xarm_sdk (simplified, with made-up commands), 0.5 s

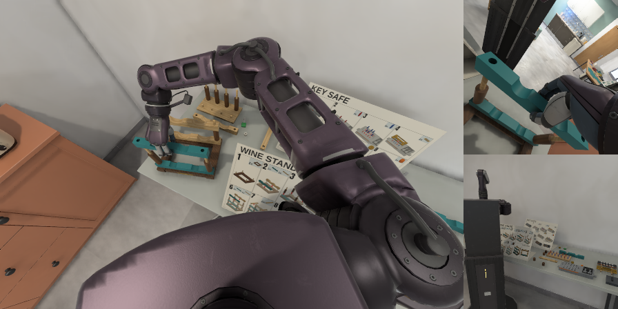R 401 118 207, -2 -1 -100, -92 39 1, 19, tips 13 23 104, 20 55 105, 5 55 105, -9 36 47, -18 35 43. Base. Camera 113 -15 646, 44 -11 -89, -23 -97 0
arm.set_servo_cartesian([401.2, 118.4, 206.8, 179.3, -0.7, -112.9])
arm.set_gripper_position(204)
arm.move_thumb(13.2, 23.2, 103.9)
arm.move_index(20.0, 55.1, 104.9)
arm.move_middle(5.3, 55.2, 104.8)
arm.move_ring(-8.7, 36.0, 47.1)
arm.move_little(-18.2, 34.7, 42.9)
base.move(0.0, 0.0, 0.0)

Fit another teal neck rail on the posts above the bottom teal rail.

arm.set_servo_cartesian([400.3, 117.9, 198.1, 180.0, 0.0, -111.9])
arm.set_gripper_position(45)
arm.move_thumb(15.4, 37.3, 99.9)
arm.move_index(19.1, 48.3, 103.2)
arm.move_middle(5.3, 49.3, 102.2)
arm.move_ring(-8.8, 36.2, 46.9)
arm.move_little(-17.6, 33.9, 43.5)
base.move(0.1, 0.1, 0.0)
